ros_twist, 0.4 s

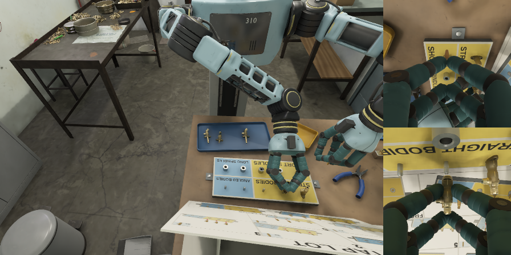R 581 124 65, 85 2 -53, 0 100 4, 5, tips 19 -10 130, 19 11 131, -19 5 130, -19 -5 130. L 515 220 109, 0 -28 -96, 100 -1 0, 0, tips 19 7 131, 19 -8 131, -19 -6 130, -19 5 130. Base. Camera 845 -66 567, -67 -11 -74, -10 99 -6

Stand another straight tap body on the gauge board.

right_twist: {linear: {x: -0.002, y: 0.002, z: -0.007}, angular: {x: -0.10, y: -0.06, z: -0.02}}
right_gripper: {position: 0.000}
right_thumb: {thumb_x: 0.000, thumb_y: 0.000, thumb_z: 0.000}
right_index: {index_x: 0.000, index_y: 0.000, index_z: 0.000}
right_middle: {middle_x: 0.000, middle_y: 0.000, middle_z: 0.000}
right_ring: {ring_x: 0.000, ring_y: 0.000, ring_z: 0.000}
left_twist: {linear: {x: 0.000, y: 0.000, z: 0.000}, angular: {x: 0.00, y: 0.00, z: 0.00}}
left_gripper: {position: 0.000}
left_thumb: {thumb_x: 0.000, thumb_y: 0.000, thumb_z: 0.000}
left_index: {index_x: 0.000, index_y: 0.000, index_z: 0.000}
left_middle: {middle_x: 0.000, middle_y: 0.000, middle_z: 0.000}
left_ring: {ring_x: 0.000, ring_y: 0.000, ring_z: 0.000}
cmd_vel: {linear: {x: 0.000, y: 0.000}, angular: {z: 0.000}}
